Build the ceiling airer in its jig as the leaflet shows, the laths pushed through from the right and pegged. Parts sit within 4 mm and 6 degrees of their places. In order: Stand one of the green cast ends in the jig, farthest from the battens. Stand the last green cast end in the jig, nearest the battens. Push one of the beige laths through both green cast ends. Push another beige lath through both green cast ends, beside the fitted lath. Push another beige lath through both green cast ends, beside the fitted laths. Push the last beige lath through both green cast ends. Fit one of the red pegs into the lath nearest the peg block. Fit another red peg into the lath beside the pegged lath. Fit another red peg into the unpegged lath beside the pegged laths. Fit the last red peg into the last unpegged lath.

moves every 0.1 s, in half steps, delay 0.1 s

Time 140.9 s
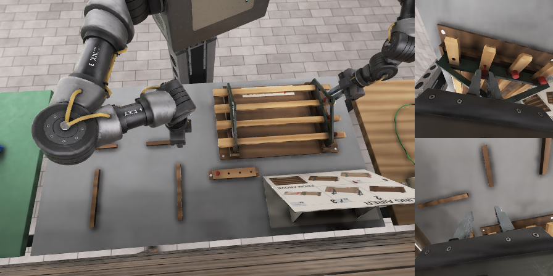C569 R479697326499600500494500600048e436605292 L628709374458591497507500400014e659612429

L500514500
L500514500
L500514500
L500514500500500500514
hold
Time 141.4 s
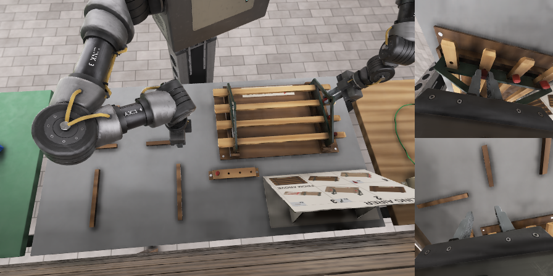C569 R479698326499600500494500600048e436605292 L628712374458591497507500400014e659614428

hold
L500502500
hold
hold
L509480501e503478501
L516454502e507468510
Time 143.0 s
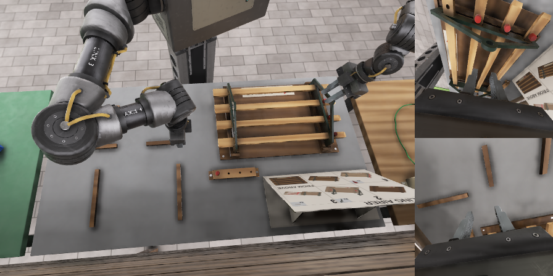C569 R479697326499600500494500600048e436605292 L609686360459591495513500401028e657600421

L389532428498486501500
L386530427498486501500
L389528428498486501500
L386530427498484501500e438532400
L389530428500484500500e429528404
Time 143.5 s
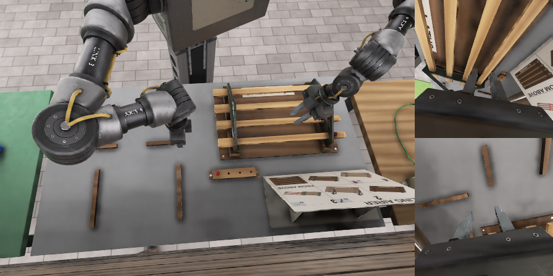C569 R479698326499600500494500600048e436605292 L581693342459591489525500403028e647608397

L389528430500484500500e421530408
L389528430498484501500e419532417
L391530429498486501500e411530420
L390528427498486501500
L389528428500486500500
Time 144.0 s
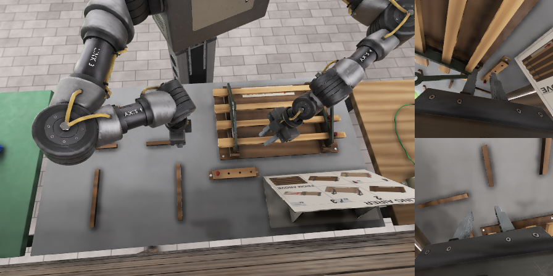C569 R479698326499600500494500600048e436605292 L553700324461591484538500407028e627616374

L389532430500488500500
L392534431497490499500
L398542435497490499500e380530454
L404546439498492501500
L431544456500494500500
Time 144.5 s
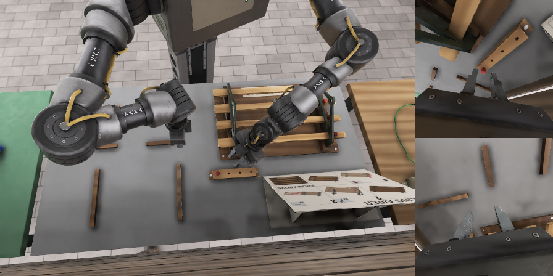C569 R479697326499600500494500600048e436605292 L525709307463591481547500412028e598624359

L458538472
L486524487
L498512496
hold
hold
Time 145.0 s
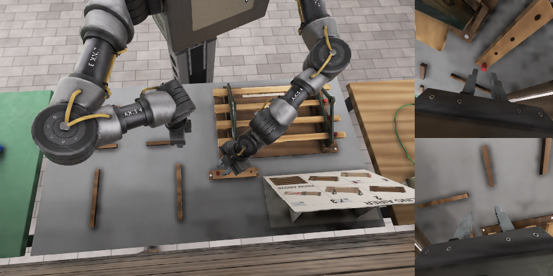C569 R479698326499600500494500600048e436605292 L517715301463591480548501412028e583629356

hold
hold
hold
hold
L495518498
L487536495497500499500
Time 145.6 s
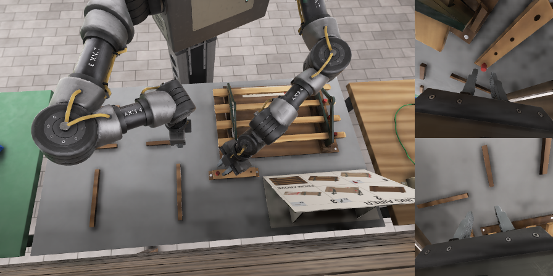C569 R479698326499600500494500600048e436605292 L517715301463591480548500412028e583629356

L482544493
L484538494
L491524495
hold
hold
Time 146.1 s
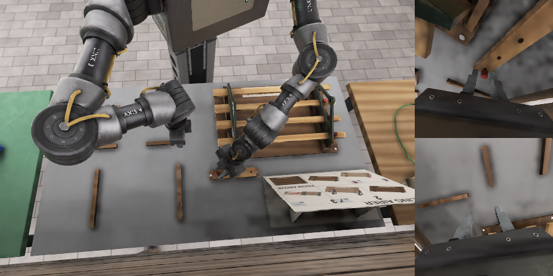C569 R479698326499600500494500600048e436605292 L514723300463591479548499412028e577635357

hold
L500502500500500500472
L500502500
hold
hold
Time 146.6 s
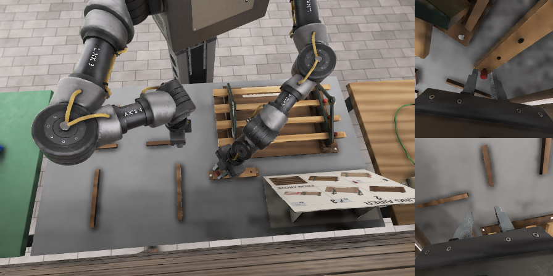C569 R479698326499600500494500600048e436605292 L514723300463591479548499412021e577635357

hold
hold
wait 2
L500480500
L501456502
L506438504
